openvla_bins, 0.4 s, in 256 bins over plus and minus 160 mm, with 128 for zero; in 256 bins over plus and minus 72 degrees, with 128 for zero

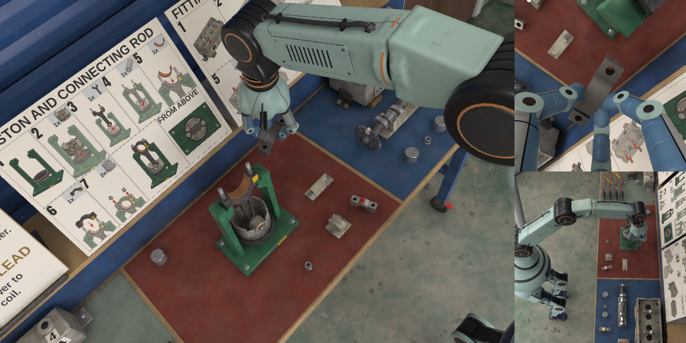R 23 -83 814, 11 47 87, -86 -39 32, 12, tips 0 -26 147, 5 6 145, -6 6 144. Base. Camera 863, -17 -53 -83

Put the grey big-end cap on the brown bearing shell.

118 134 100 123 97 68 25 128 129 127 129 128 129 128 128 129 128 128 128
